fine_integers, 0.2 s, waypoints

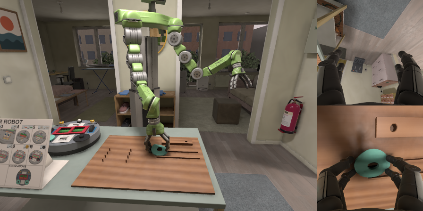R 536 -312 30, 8 9 -99, 64 76 12, 73, tips 18 -45 147, 18 44 147, -18 45 147, -18 -45 147. L 550 455 264, 41 -14 -90, 32 95 0, 126, tips 18 74 147, 18 -74 147, -18 -74 147, -18 74 147. Base. Camera 1123 -725 506, -77 55 -31, 59 81 -1
53622,-31224,3006,10581,29074,1700,7327,1839,-4484,14691,1842,4443,14664,-1842,4509,14678,-1842,-4481,14684,55040,45451,26445,4419,26579,-1028,12610,1842,7399,14658,1842,-7403,14656,-1842,-7402,14656,-1842,7406,14654,0,0,0

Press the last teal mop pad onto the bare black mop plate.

54457,-30278,2969,10554,29053,1867,7330,1833,-4436,14689,1842,4467,14668,-1842,4455,14686,-1842,-4456,14676,55064,45495,26415,4404,26596,-1067,12610,1842,7399,14658,1842,-7402,14656,-1842,-7401,14656,-1842,7406,14654,-1,65,1
